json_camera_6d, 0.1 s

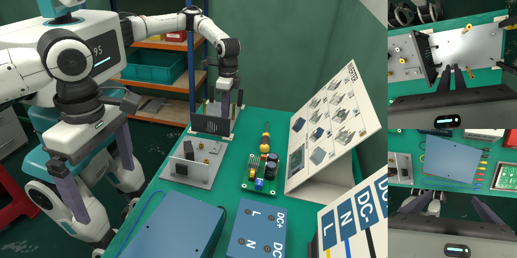R -165 113 498, 3 82 57, -37 54 -76, 128. L 120 -53 995, 2 82 57, 34 -54 77, 12. Base. Camera 579, -3 -82 -57
{"right": {"position": [-0.165, 0.113, 0.498], "rotation": [0.927, 0.194, -0.320, -0.374, 0.538, -0.756], "gripper": 0.128}, "left": {"position": [0.120, -0.053, 0.995], "rotation": [-0.940, -0.176, 0.292, 0.341, -0.542, 0.768], "gripper": 0.012}, "base": [0.000, 0.000, 0.000]}

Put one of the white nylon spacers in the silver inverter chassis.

{"right": {"position": [-0.165, 0.113, 0.498], "rotation": [0.927, 0.194, -0.321, -0.374, 0.537, -0.756], "gripper": 0.128}, "left": {"position": [0.120, -0.049, 0.997], "rotation": [-0.943, -0.171, 0.286, 0.333, -0.544, 0.771], "gripper": 0.009}, "base": [0.000, 0.000, 0.000]}
